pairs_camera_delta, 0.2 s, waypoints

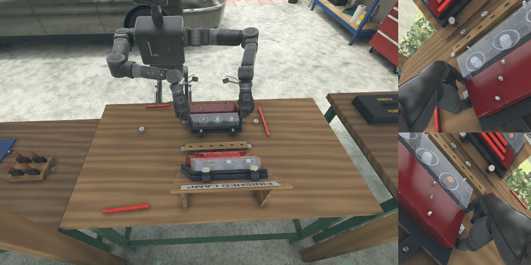R -72 -77 1031, 1 64 77, 32 73 -61, 42, tips 12 7 124, 14 86 126, 6 44 72, -10 40 64, -22 39 58. L 222 -88 1039, 1 63 77, -4 -77 63, 16, tips 13 -27 123, 15 -72 125, 7 -43 70, -10 -40 62, -21 -39 56. Base. Camera 783, -1 -63 -77

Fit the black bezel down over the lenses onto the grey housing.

R: position x=+3 y=-1 z=+2 rotation rx=+0.0 ry=-0.1 rz=-0.4 grip=+2 thumb thumb_x=+3 thumb_y=-2 thumb_z=+0 index index_x=+2 index_y=+2 index_z=+0 middle middle_x=+0 middle_y=+0 middle_z=+0 ring ring_x=+0 ring_y=+0 ring_z=-1 little little_x=+0 little_y=+0 little_z=+0 | L: position x=-3 y=+0 z=+1 rotation rx=+0.1 ry=+0.2 rz=+0.4 grip=+15 thumb thumb_x=+2 thumb_y=+13 thumb_z=+1 index index_x=+1 index_y=-8 index_z=+0 middle middle_x=+0 middle_y=+0 middle_z=-3 ring ring_x=+0 ring_y=+0 ring_z=-3 little little_x=+0 little_y=+0 little_z=-2 | base forward=+0 left=+0 turn_left=+0.0
